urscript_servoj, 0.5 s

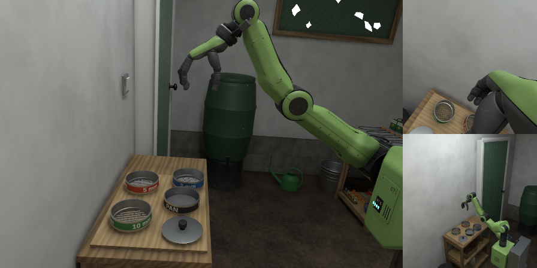R joints 114 -3 35 -113 6, 642 -122 486, -1 4 -100, 100 -3 -1, 64, tips 15 7 124, 21 86 126, 4 86 125, -12 86 122. Torso joints 548. Base. Camera 622 657 622, 1 -94 -34, -100 -3 7
servoj([1.9845, -0.0485, 0.6150, -1.9667, 0.0991])
rq_move(86)
set_thumb([0.015, 0.007, 0.124])
set_index([0.021, 0.086, 0.126])
set_middle([0.004, 0.086, 0.125])
set_ring([-0.012, 0.086, 0.122])
set_torso([0.548])
set_base([0.000, 0.000, 0.0000])

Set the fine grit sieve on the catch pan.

servoj([1.6474, 0.0629, 0.9913, -1.9721, 0.1044])
rq_move(162)
set_thumb([0.015, 0.020, 0.124])
set_index([0.021, 0.069, 0.126])
set_middle([0.004, 0.070, 0.125])
set_ring([-0.012, 0.070, 0.122])
set_base([0.000, 0.000, -0.0002])
